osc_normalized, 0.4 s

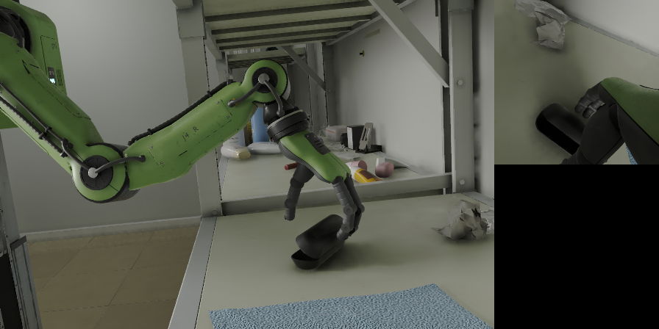R 612 -290 55, -19 9 -98, 84 -51 -21, 78, tips 15 0 125, 21 93 126, 4 93 126, -13 94 121. Camera 513 -958 261, 0 99 -16, 100 -1 -10

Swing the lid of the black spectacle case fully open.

[0.040, -0.024, 0.003, -0.022, -0.049, 0.018, -0.64, 0.000, 0.000, 0.000, 0.000, 0.000, 0.000, 0.000, 0.000, 0.000, 0.000, 0.000, 0.000]
